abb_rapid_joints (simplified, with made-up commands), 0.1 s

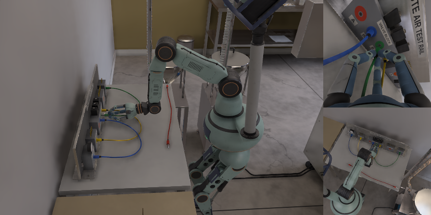R joints 8 49 120 -9 -75 62, 606 -59 905, 98 0 -21, 11 -87 49, 8, tips 0 -11 147, 9 5 147, -12 8 148. Torso joints 282. Base. Camera 437 1266 1856, -7 -82 -57, -100 7 2
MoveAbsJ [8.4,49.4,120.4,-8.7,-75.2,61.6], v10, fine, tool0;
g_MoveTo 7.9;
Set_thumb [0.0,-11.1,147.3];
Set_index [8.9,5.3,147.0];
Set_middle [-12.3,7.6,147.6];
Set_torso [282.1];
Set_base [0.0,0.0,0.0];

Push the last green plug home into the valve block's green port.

MoveAbsJ [8.4,49.4,120.4,-8.8,-75.1,61.6], v10, fine, tool0;
g_MoveTo 6.5;
Set_thumb [0.0,-13.3,146.9];
Set_index [4.0,2.3,146.0];
Set_middle [-13.4,7.8,146.2];
Set_base [0.2,0.0,0.0];
